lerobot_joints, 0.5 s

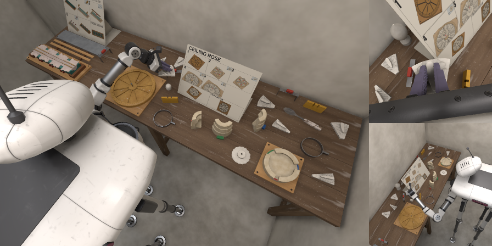R joints -84 76 70 110 82 74 21, 738 156 188, 48 -46 -75, -69 -73 0, 15. Torso joints 652. Base. Camera 171 -348 965, 36 29 -89, 50 -86 -7
{"j1.pos": -84.3, "j2.pos": 76.3, "j3.pos": 70.1, "j4.pos": 109.6, "j5.pos": 81.9, "j6.pos": 74.0, "j7.pos": 21.0, "grip.pos": 13, "t1.pos": 651.6, "forward.pos": 0.0, "left.pos": 0.0, "turn_left.pos": 0.0}

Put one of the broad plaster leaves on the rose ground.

{"j1.pos": -94.3, "j2.pos": 70.0, "j3.pos": 72.4, "j4.pos": 100.1, "j5.pos": 82.8, "j6.pos": 76.6, "j7.pos": 36.6, "grip.pos": 0, "t1.pos": 652.2, "forward.pos": 0.0, "left.pos": -0.1, "turn_left.pos": 0.0}
